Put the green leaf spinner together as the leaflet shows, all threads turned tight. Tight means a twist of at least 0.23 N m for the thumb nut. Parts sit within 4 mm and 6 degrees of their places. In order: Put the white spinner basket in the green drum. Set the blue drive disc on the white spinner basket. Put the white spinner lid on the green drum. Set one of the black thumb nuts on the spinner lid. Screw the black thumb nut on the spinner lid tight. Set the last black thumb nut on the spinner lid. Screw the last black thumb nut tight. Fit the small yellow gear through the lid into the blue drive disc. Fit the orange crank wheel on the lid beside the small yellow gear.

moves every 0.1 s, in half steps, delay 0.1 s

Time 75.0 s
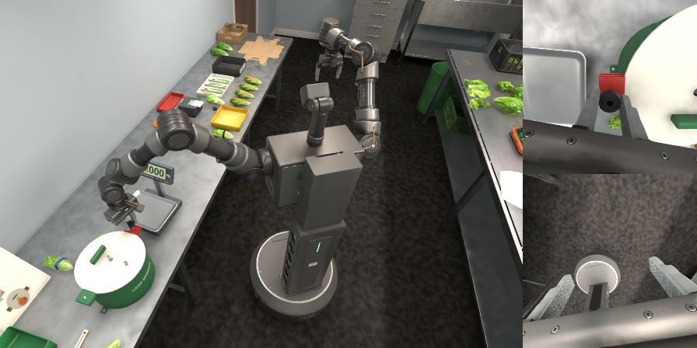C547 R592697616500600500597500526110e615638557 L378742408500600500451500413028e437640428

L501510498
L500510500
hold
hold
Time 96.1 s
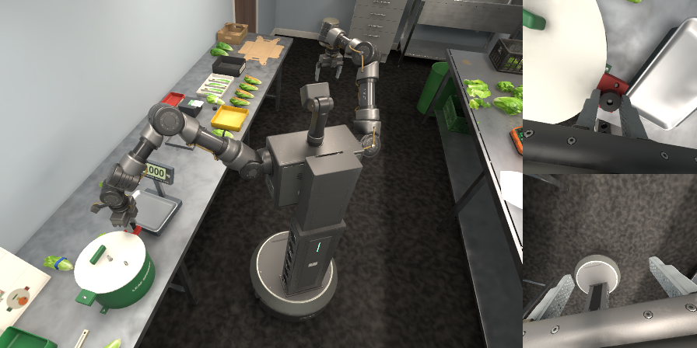C547 R592697616500600500597500526110e615637557 L379745408500600500515500599028e424644448

L500500500500618500500
L500500500500616500500
L500500500500618500500e476526521
L500500500500618500500
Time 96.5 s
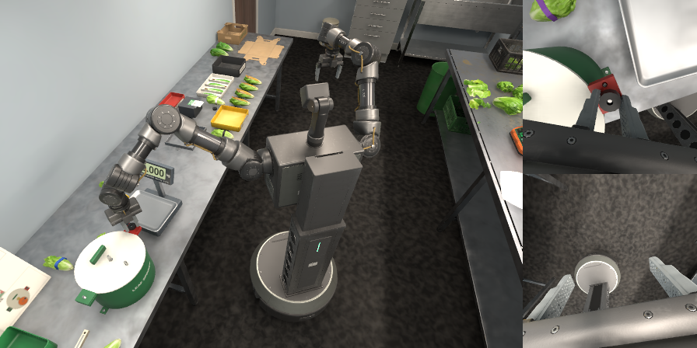C547 R592697616500600500597500526110e615638557 L379745408500600500585500553028e420649453

L500500500500620500500
L500500500500618500500
L500500500500620500500
L500500500500610500510
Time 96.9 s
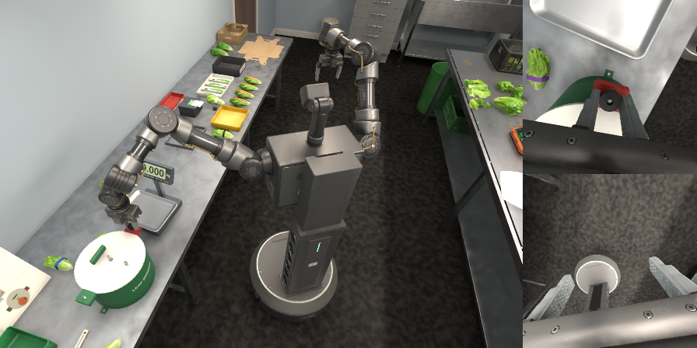C547 R592697616500600500597500526110e615638557 L379745408500600500595500468028e415654457

L500500500500570500509
L500500500500528500500
hold
hold
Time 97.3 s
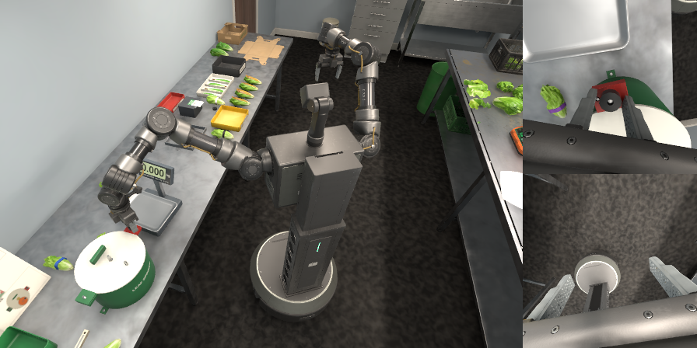C547 R592697616500600500597500526110e615638557 L378745408500600500573500432037e413657458

hold
L502500501500450500500e503494499
L502498501500402500500
L500498500500384500500
L501498498500384500500
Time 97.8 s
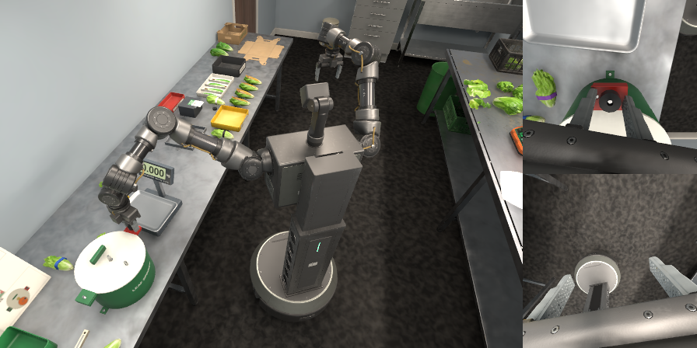C547 R592697616500600500597500526110e615638557 L378745408500600500592500461037e414655458

L500500500500382500500
L502500501500382500500
L500500500500380500500e519480484
L500500500500380500500
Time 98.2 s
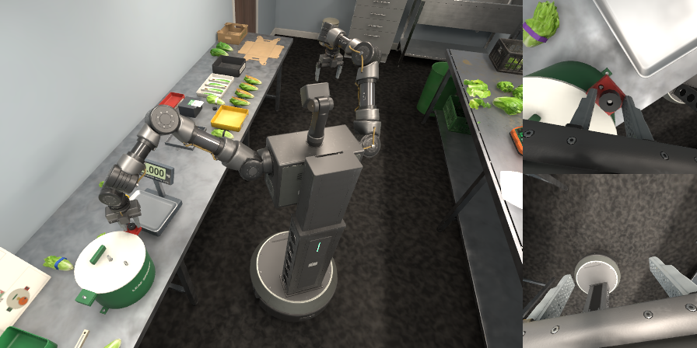C547 R592697616500600500597500526110e615638557 L379745408500600500589500545037e419650454

L500498500500380500500
L500498500500382500500
L501500498500380500500
L500500500500382500500e517486479
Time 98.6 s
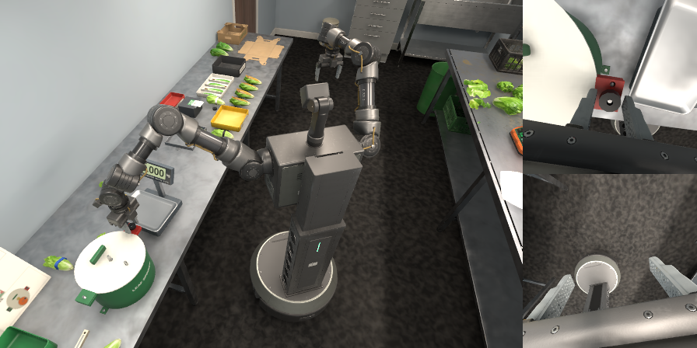C547 R592697616500600500597500526110e615638557 L379745408500600500523500597037e423646449

L500500500500380500500
L500498500498380499500
L502498501500380500500
L502500501500382500500
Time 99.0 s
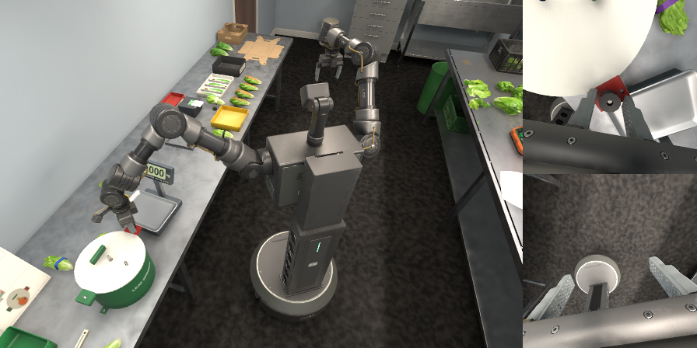C547 R592697616500600500597500526110e615638557 L378745408500600500440500580037e427642444

L500500500500384500500e515494474
L500500500500384500500
L500500500500382500500
L500500500500382500500
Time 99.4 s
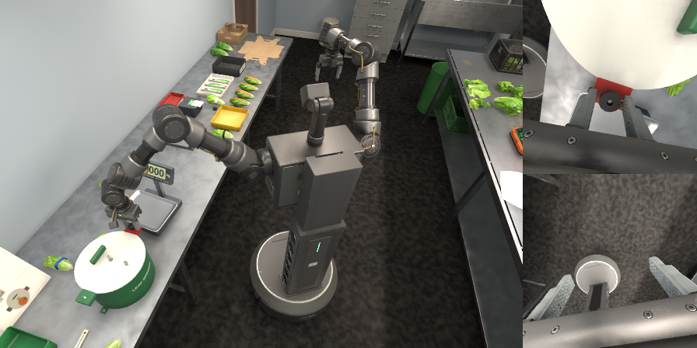C547 R592697616500600500597500526110e615638557 L379745408500600500400500506037e431641437

L500498500500382500500e512500470
L500498500500382500500
L500500500500382500500
L500500500500390500462
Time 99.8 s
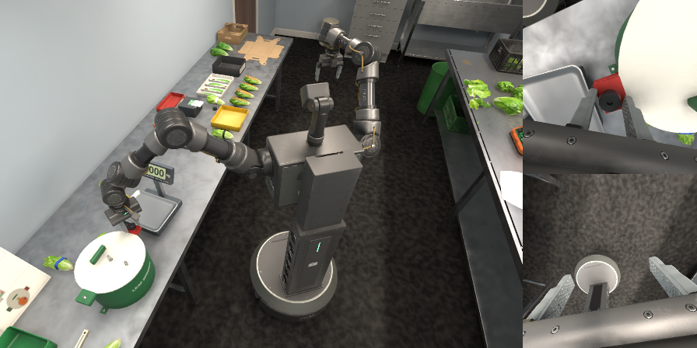C547 R592697616500600500597500526110e615637557 L379745408500600500432500427037e435640430

L500500500500430500500e504504484
hold
hold
hold
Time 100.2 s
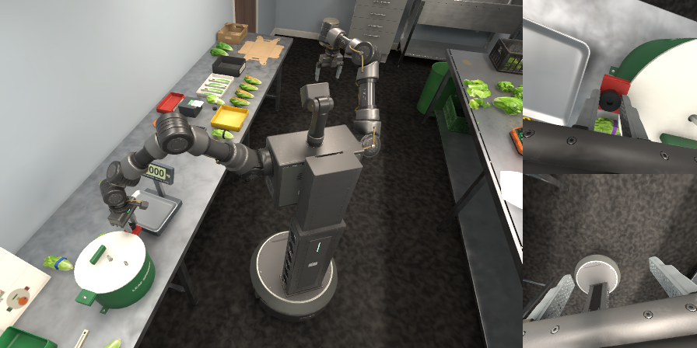C547 R592697616500600500597500526110e615637557 L379745408500600500478500402027e436641426

hold
L500500500500500500500
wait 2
L500500500500546500500
L500500500500594500500
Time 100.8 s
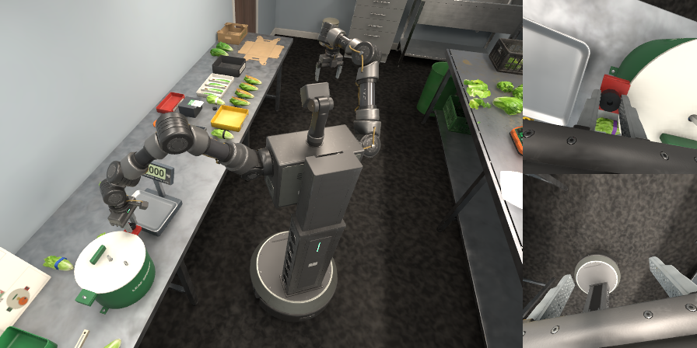C547 R592697616500600500597500526110e615637557 L379745408500600500474500403027e436641426

L500500500500612500500e486496535
L500500500500616500500
L500500500500616500500
L500500500500614500500
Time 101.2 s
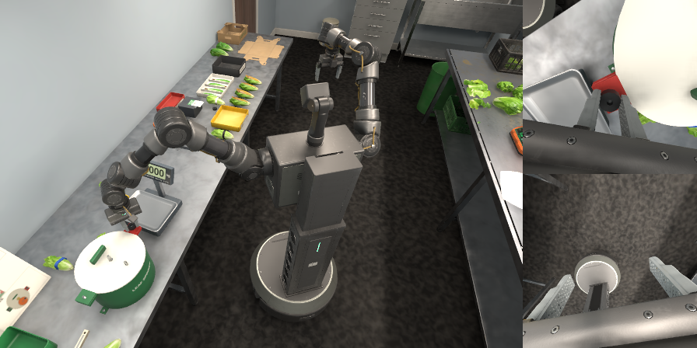C547 R592697616500600500597500526110e615638557 L379745408500600500412500453027e434640432

L500500500500614500500
L500500500498614499500e479506535
L500500500498614499500
L500500500500614500500
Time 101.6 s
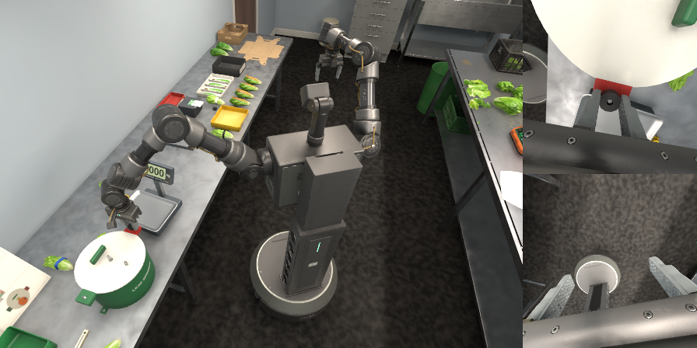C547 R592697616500600500597500526110e615638557 L379745408500600500406500535027e430641438

L500500500500614500500e477512534
L500500500500616500500
L500500500500614500500
L500500500500616500500
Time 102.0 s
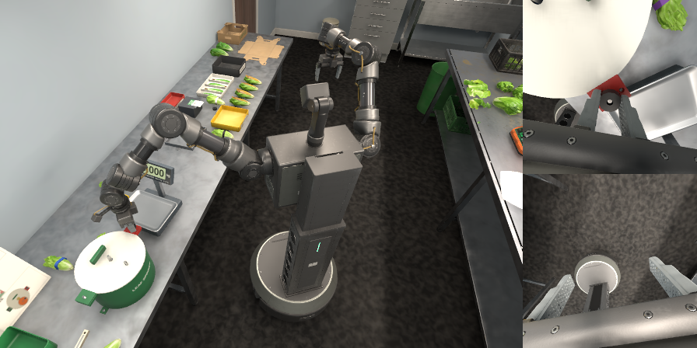C547 R592697616500600500597500526110e615638557 L379745408500600500463500593027e426643445

L500500500499616502500
L500500500499616502500
L500500500500614500500
L500500500500614500500e477524525
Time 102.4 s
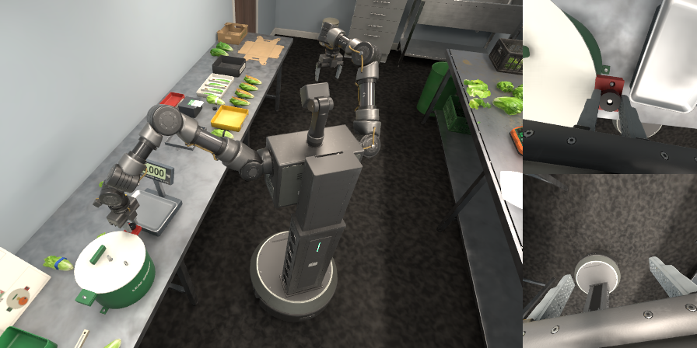C547 R592697616500600500597500526110e615638557 L379745408500600500545500589027e422646450

L500500500500608500500
L500500500500598500500
L500500500500586500500
L500500500500574500500
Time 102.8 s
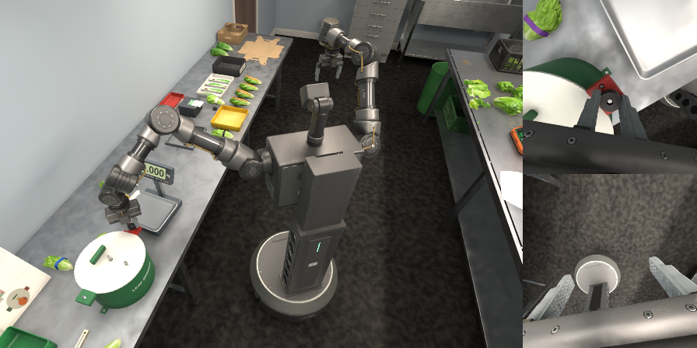C547 R592697616500600500597500526110e615638557 L379745408500600500594500534027e418651454

L500500500500558500500
L500500500500544500500
L500500500500536500500
L500500500500528500500
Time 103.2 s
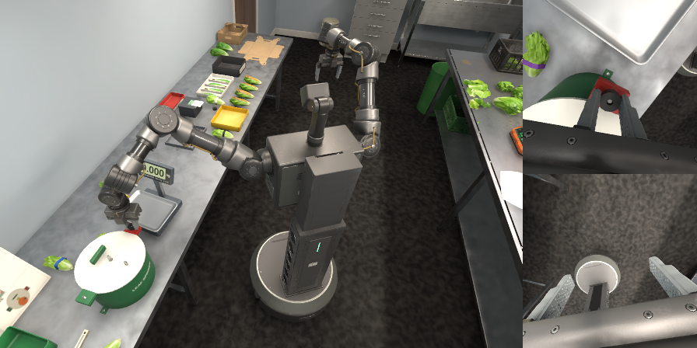C547 R592697616500600500597500526110e615638557 L379745408500600500600500495027e416653456

L500500500500518500500
hold
hold
L500500500500508500500
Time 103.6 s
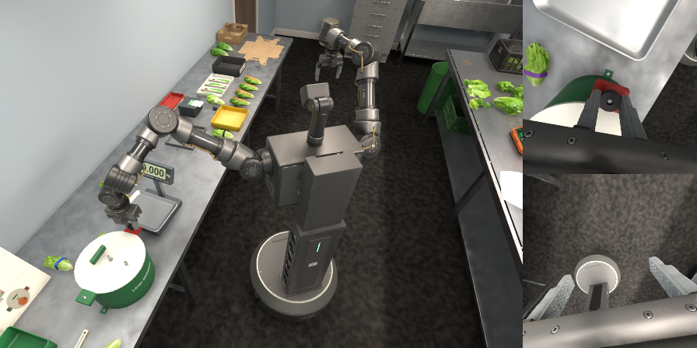C547 R592697616500600500597500526110e615638557 L379745408500600500599500485027e415654456

L500500500500514500500
L500500500500518500500
L500500500500518500500
hold
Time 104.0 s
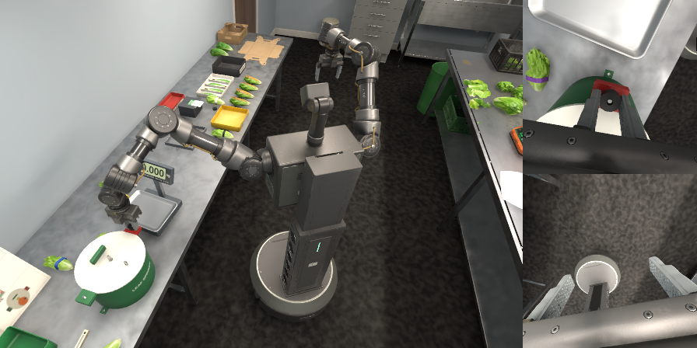C547 R592697616500600500597500526110e615638557 L379745408500600500597500476027e415654457

L500500500500506500500
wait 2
L500500500500504500513
hold
L500500500500502500500
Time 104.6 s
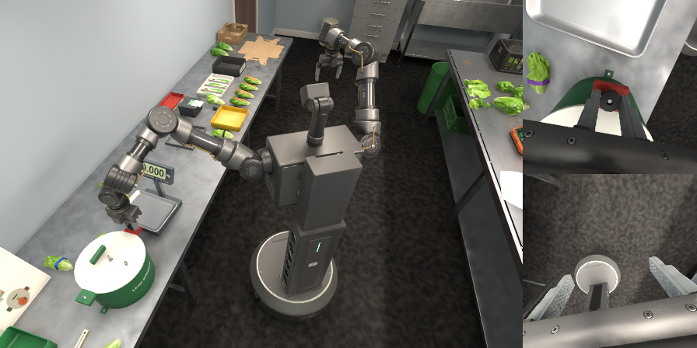C547 R592697616500600500597500526110e615638557 L379745408500600500596500473026e415654457

hold
hold
hold
hold
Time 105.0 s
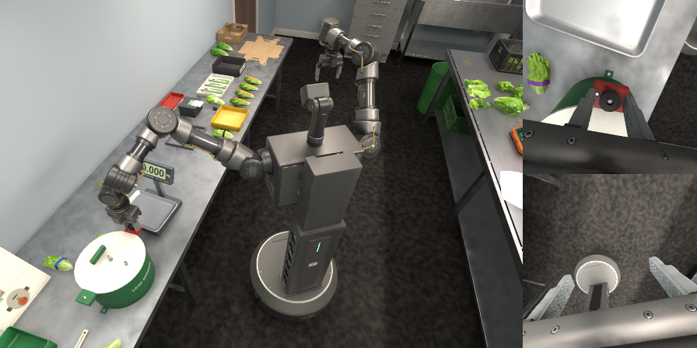C547 R592697616500600500597500526110e615638557 L379745408500600500596500473040e415655457

hold
L502484501
L502458501500498500500
L494442519500494500500
L481446551500492500500e520474530
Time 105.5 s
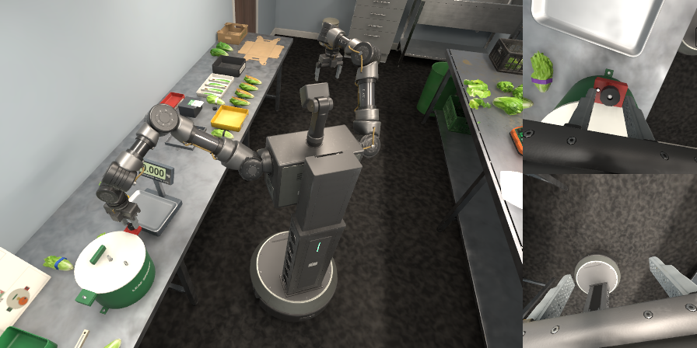C547 R592697616500600500597500526110e615638557 L378740408500600500596500473040e416652457

L472454579500490500503e518478546
L464458593500490500500
L461458601500488500504
L463458602502488501500
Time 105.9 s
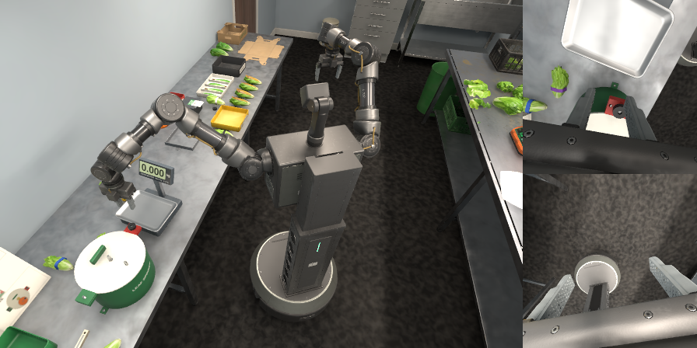C547 R592697616500600500597500526110e615638557 L372730425500600500598500481044e421647465

L464456598502490501500
L466458594500490500500
L468464584500490500500
L476474564502492501500
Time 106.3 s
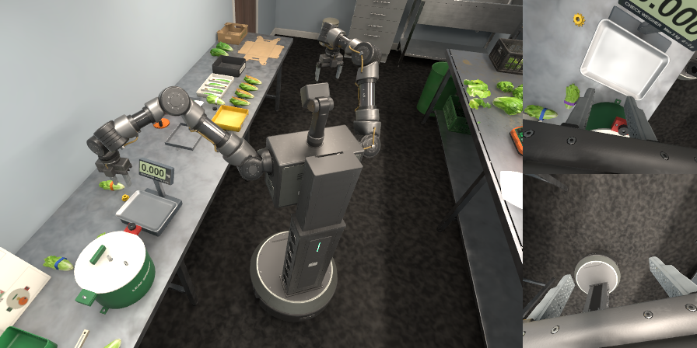C547 R592697616500600500597500526110e615638557 L365721446500600499599500489044e426642471

L486482540502494501503
L493492517
L498498504
hold
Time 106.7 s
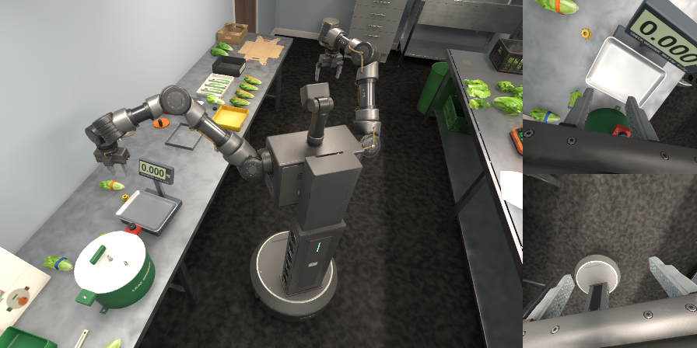C547 R592697616500600500597500526110e615638557 L362718453500600500600500492047e427641472

L501500498
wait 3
B502500494
B506500483
B511500470
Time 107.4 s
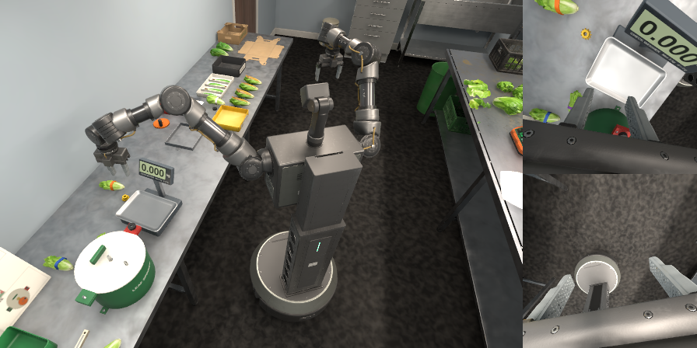C547 R593697615500600500597500525110e615638557 L362718454500600500600500492047e427641472

R504504506 L503498510 B515499458
L503498510 B518499448
R506502502 B522499440
L502498501 B524499434
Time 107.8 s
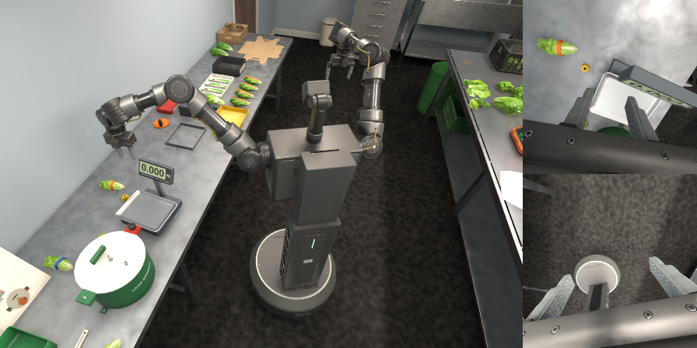C547 R610697617500600500599500513110e625638555 L361718484500600500598500480047e428641494

L501498503500502500500 B525498429
B527498424
R504500500 B528498425
B527498426
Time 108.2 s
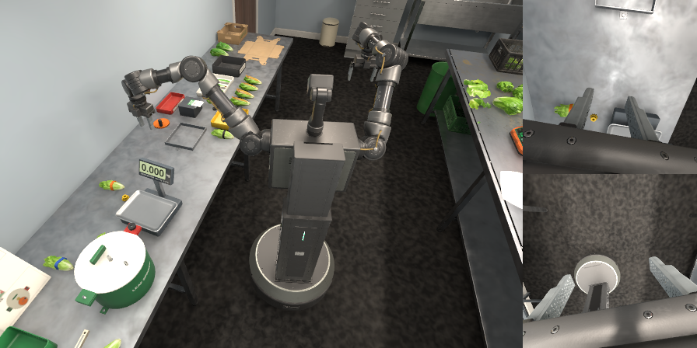C547 R641697613500600500600500492110e643638550 L369718538500600500591500458047e437641533

B526498428
L500500496 B525498432
B522499440
R498500499 B519499448
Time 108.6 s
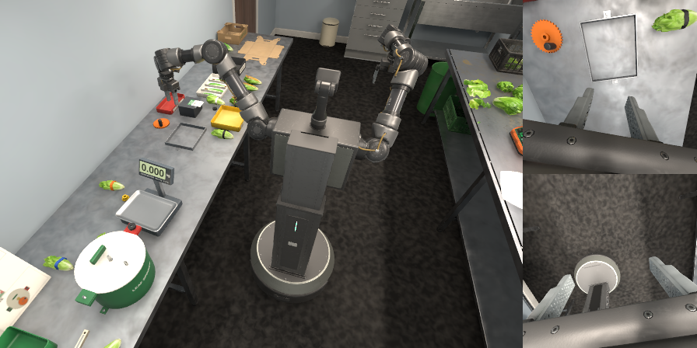C547 R671697603500600500595500470110e658638541 L389718590500600500579500439047e454641570

B516499456
L498500495 B512499466
R498498499 L497500497 B507499479
L495500496
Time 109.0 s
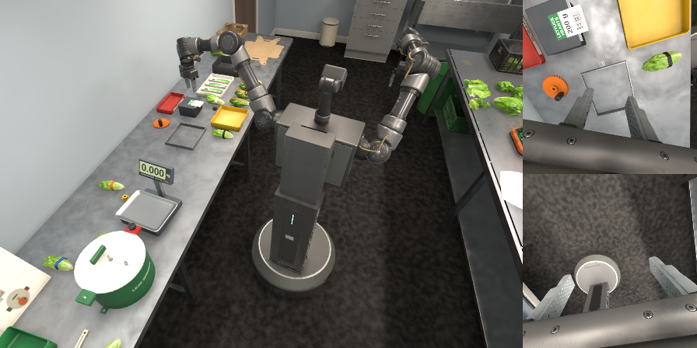C547 R688697593500600500590500457110e667638533 L408718619500600500570500429047e469641591

R494496500 L494500493500498500500
hold
hold
R504502500
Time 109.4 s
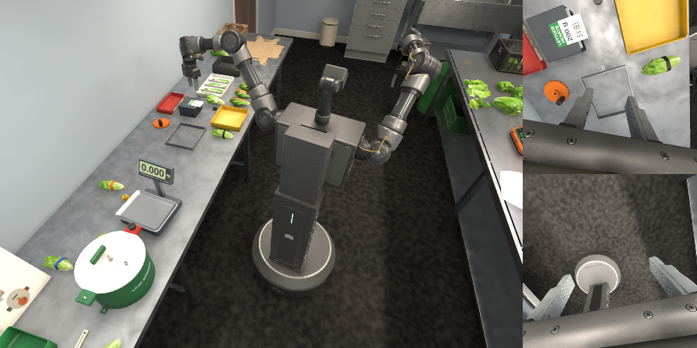C547 R689697592500600500590500456110e667638533 L409718621500600500570500428047e470641592

hold
hold
L498500499
hold
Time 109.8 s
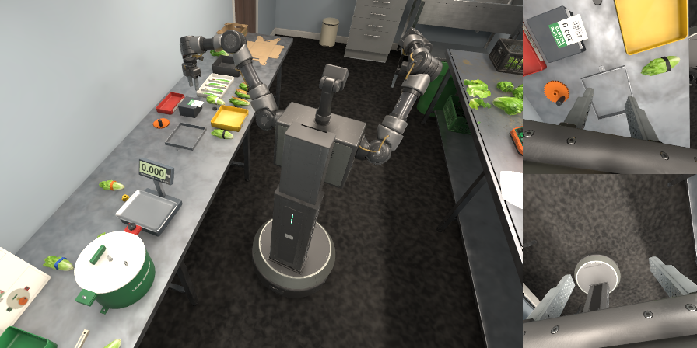C547 R689697592500600500590500456110e667638533 L409718621500600500570500428047e471641592

hold
hold
L514504534 B500500500
L529512568
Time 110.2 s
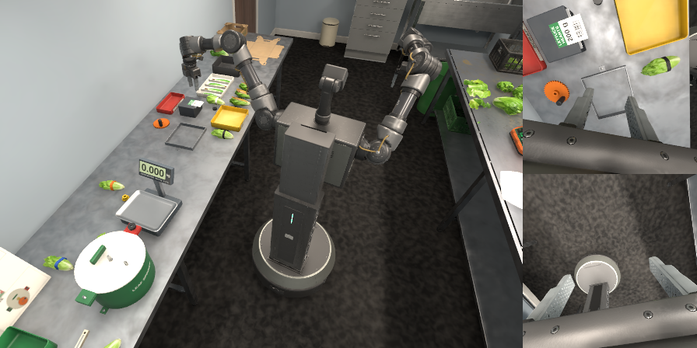C547 R689697592500600500590500456110e667638533 L409718621500600500570500428047e470641592

L536536586
L535560588
L534578581
L531586573
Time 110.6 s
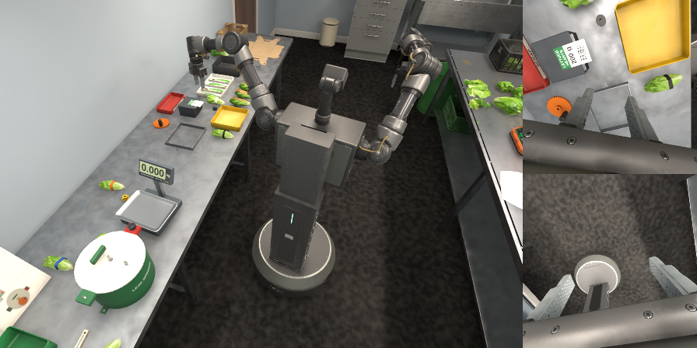C547 R689697592500600500590500456110e667638533 L416725637500600499570500428047e472646600

L529592568502502501500
L529594568
L529594568
L529594568
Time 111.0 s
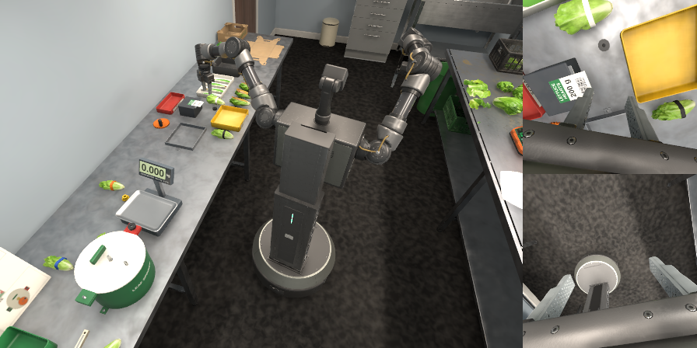C547 R689697592500600500590500456110e667638533 L422744652500600500569500428047e473658611

L526594564
L524590557500502500500
L516580539
L506562517
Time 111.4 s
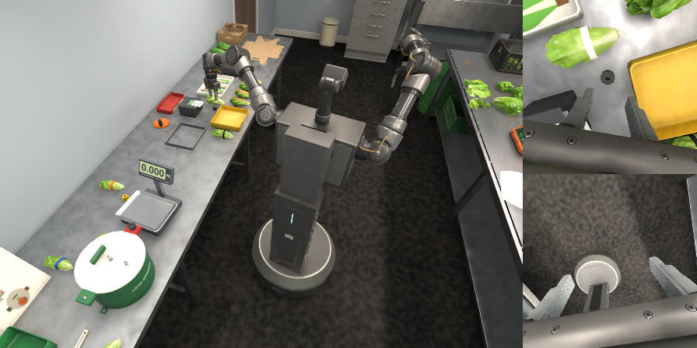C547 R689697592500600500590500456110e667638533 L428764666500600499569500427047e472673619

L502534505
L500510500
hold
hold
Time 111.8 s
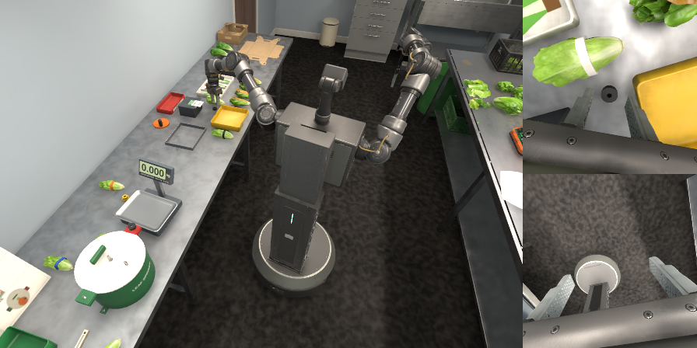C547 R689697592500600500590500456110e667638533 L429773668500600499569500427047e472679622

L496502494500516500494
L493506491500532500491e496500498
L492510488501534498500e493498495
L494514489501528498500e489502495
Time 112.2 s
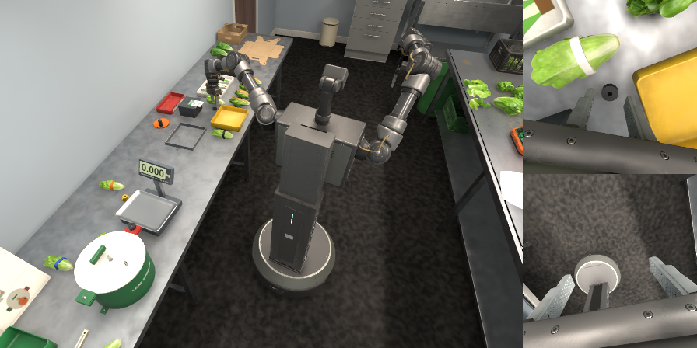C547 R689697592500600500590500456110e667638533 L428774667500600499560500420037e471679622

L495526491500518500500e490508498
L497536497e489514500
L498540499e489516500
L500536500e491516501
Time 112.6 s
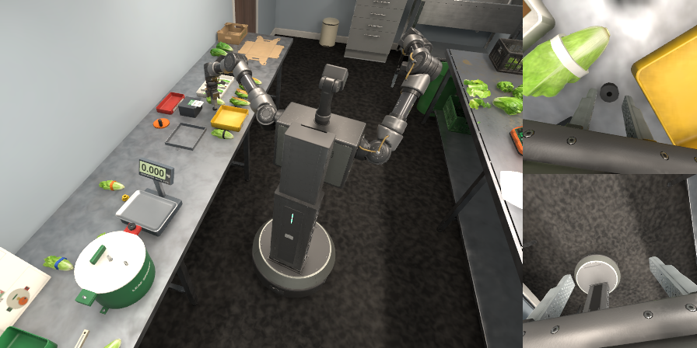C547 R689697592500600500590500456110e667638533 L427779666500600500548500412038e469681621

L501522498
hold
L500500500
L500500500500500500462
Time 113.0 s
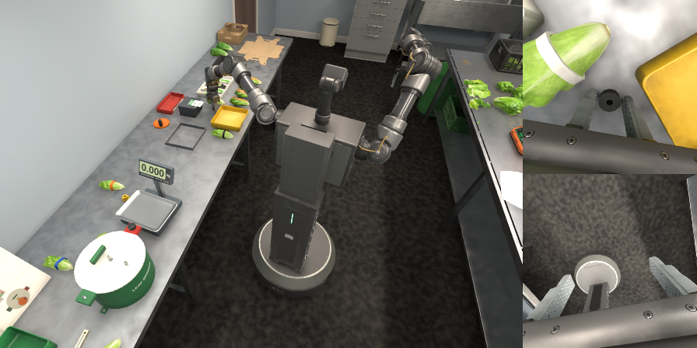C547 R689697592500600500590500456110e668638533 L427784666500600500548500412038e468683621

L500500500
hold
hold
hold
hold
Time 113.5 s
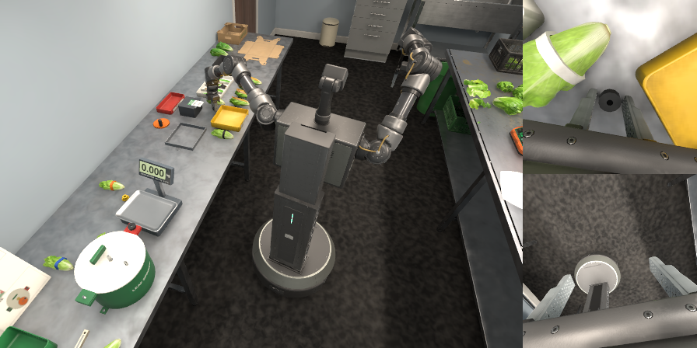C547 R689697592500600500590500456110e668638533 L427784666500600500548500412034e468683621

hold
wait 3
L500470500500496500500
L500442500500488500500
L501424498500466500500
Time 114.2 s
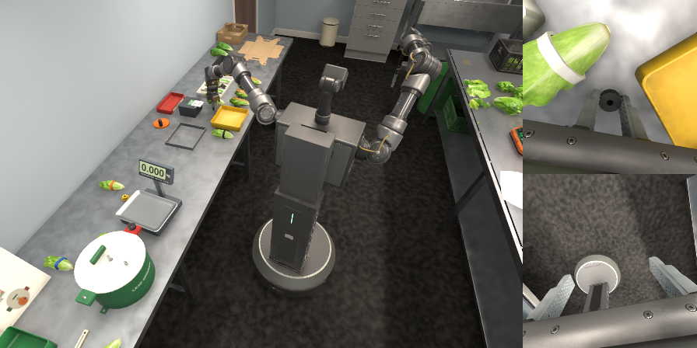C547 R689697592500600500590500456110e667638533 L427782666500600500549500413028e468682621

L502420496500444500500
L498420495500434500500
L495426491500432500500
L489436480500432500500
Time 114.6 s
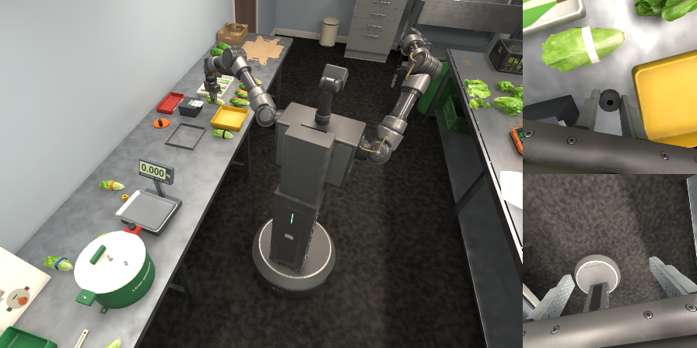C547 R689697592500600500590500456110e668638533 L427765665500600500576500435028e468669615

L483444467498432499500
L476456453498432499500
L470466442500432500500
L465472436500434500500
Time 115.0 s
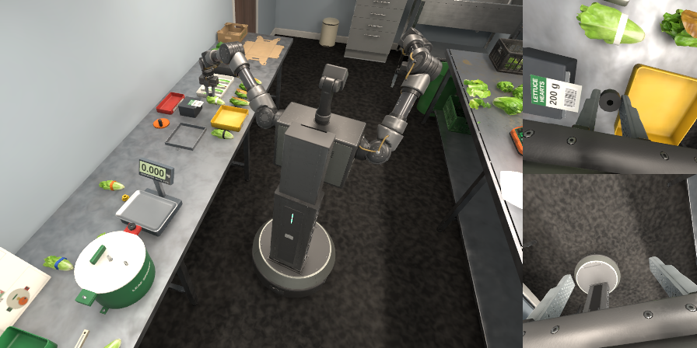C547 R689697592500600500590500456110e667638533 L423753659501600500598499481028e466659607

L463474433500434500500
L463476431497432501500
L462476428497432501500
L463474431500432500500
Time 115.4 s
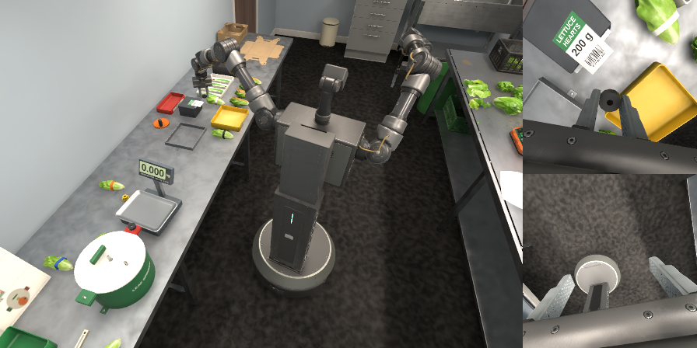C547 R689697592500600500590500456110e667638533 L415748645501600501595499530028e461652597

L463476433500434500500
L461476430498432499500
L463476431498432499500
L465476432500432500500
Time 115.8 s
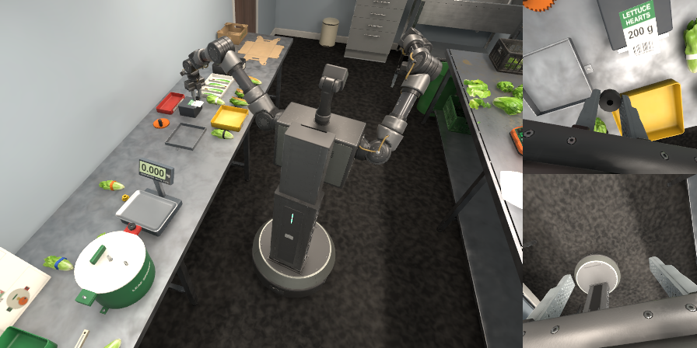C547 R689697592500600500590500456110e667638533 L407743630501600501569499572028e455647585

L465476432499434502500
L463474431497434501500e490488457
L463474431498432499500e490490457
L463474433500432500500
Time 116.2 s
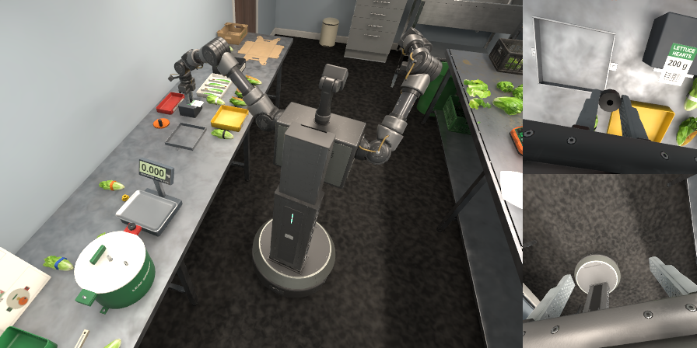C547 R689697592500600500590500456110e667638533 L399738615500600500525500597028e452644574

L463476433500434500500
L463476431500434500500
L461474430500432500500
L463474431498432499500
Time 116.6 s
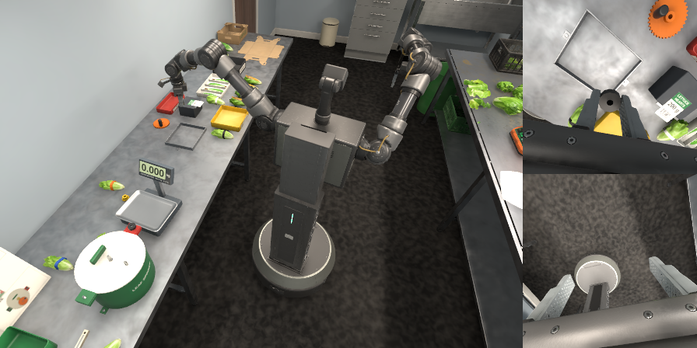C547 R689697592500600500590500456110e667638533 L391732601500600501476499597028e448643563

L463476431498432499500
L463478431498432499500
L463476431500434500500
L463476431499434502500
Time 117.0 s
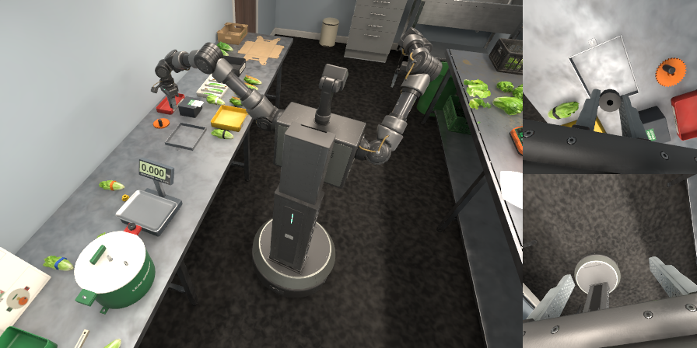C547 R689697592500600500590500456110e667638533 L383727586500600501431500573028e445643555

L463474431497432501500
L463474431498432499500
L464476434500434500500
L463478433500434500500
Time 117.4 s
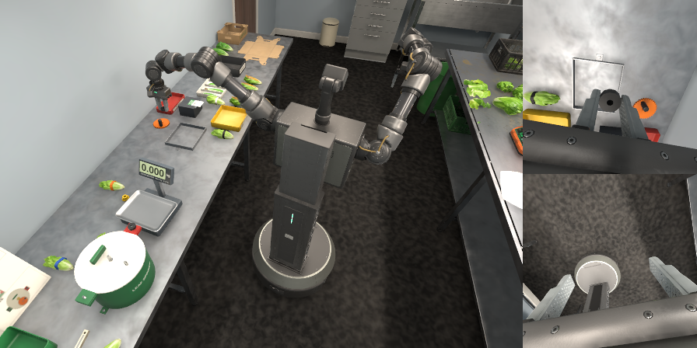C547 R689697592500600500590500456110e667638533 L375722572500600500405500531028e443646549

L461476430500432500500
L463476431498432499500
L463476431498432499500
L464476434498434499500
